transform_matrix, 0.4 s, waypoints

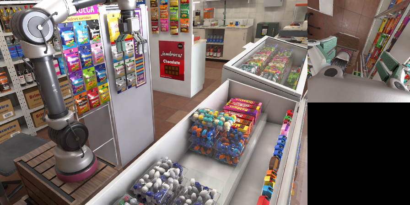R 591 -182 1328, 0 0 -100, 0 -100 0, 112. Camera -135 -838 1520, 73 55 -42, 58 -81 -6
matrix: 1.000 -0.004 -0.002 0.591 -0.004 -1.000 0.002 -0.182 -0.002 -0.002 -1.000 1.328; gripper: 0.112

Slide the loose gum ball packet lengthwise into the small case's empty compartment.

matrix: 0.923 -0.384 -0.003 0.567 -0.384 -0.923 0.000 -0.301 -0.003 0.001 -1.000 1.319
